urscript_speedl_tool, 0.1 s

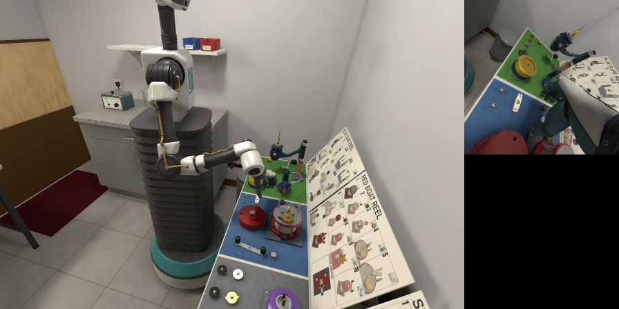R 152 624 751, 17 98 -8, 47 -1 88, 61, tips 15 10 125, 21 86 126, 4 86 126, -12 87 122, -28 88 109. Base. Camera 712, 1 51 86, 100 -2 0

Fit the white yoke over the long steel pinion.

speedl(in_tool([0.069, 0.041, 0.078, -0.02, 0.24, -0.30]), a=5)
rq_move(90)
set_thumb([0.000, -0.012, 0.000])
set_index([0.000, -0.018, 0.000])
set_middle([0.000, 0.000, 0.000])
set_ring([0.000, 0.000, 0.000])
set_little([0.000, 0.000, 0.000])
set_base([0.000, 0.000, 0.00])
